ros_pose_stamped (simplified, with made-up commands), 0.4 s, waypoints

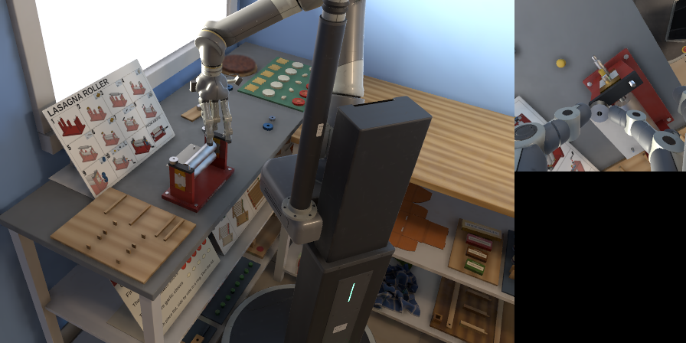R 415 238 1037, -1 2 -100, -100 -1 1, 19, tips 0 -23 175, 30 95 176, 0 19 178, -30 95 176. Base. Camera -822 657 1870, 71 -35 -62, -38 -92 8
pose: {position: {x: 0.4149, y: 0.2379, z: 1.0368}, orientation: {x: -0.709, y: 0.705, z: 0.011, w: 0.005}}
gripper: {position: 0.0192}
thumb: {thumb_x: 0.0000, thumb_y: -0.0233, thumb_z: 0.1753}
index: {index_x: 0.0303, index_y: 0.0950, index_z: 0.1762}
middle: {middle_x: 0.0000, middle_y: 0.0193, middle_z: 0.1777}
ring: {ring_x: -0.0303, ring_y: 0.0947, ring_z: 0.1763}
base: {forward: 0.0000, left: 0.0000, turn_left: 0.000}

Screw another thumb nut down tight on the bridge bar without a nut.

pose: {position: {x: 0.4152, y: 0.2380, z: 1.0301}, orientation: {x: -0.709, y: 0.705, z: 0.011, w: 0.005}}
gripper: {position: 0.0043}
thumb: {thumb_x: 0.0000, thumb_y: -0.0098, thumb_z: 0.1704}
index: {index_x: 0.0303, index_y: 0.0949, index_z: 0.1763}
middle: {middle_x: 0.0000, middle_y: -0.0026, middle_z: 0.1688}
